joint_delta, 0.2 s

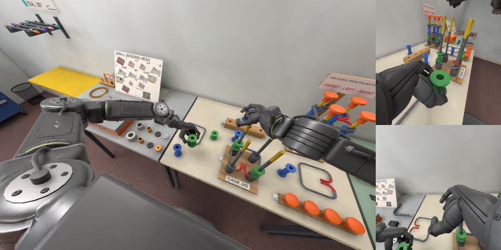R joints 75 49 -76 134 37 -58 120, 469 -11 321, 11 77 -63, 99 -14 0, 23, tips 13 14 91, 14 64 91, 5 36 62, -8 34 55, -18 33 50. L joints 65 63 -92 107 131 -38 -18, 409 130 146, -48 -53 -70, -74 67 0, 10, tips 15 -23 91, 15 -54 92, 5 -38 54, -8 -35 49, -18 -34 44. Torso joints 797. Base. Camera 124 31 641, 58 25 -78, 40 -92 0

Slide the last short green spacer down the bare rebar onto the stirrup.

R445346458444334382611500m500500500r500500500l500500500 L525573510534506510544490t500498499i501505498m500501501r500500500l500500500 B500500500
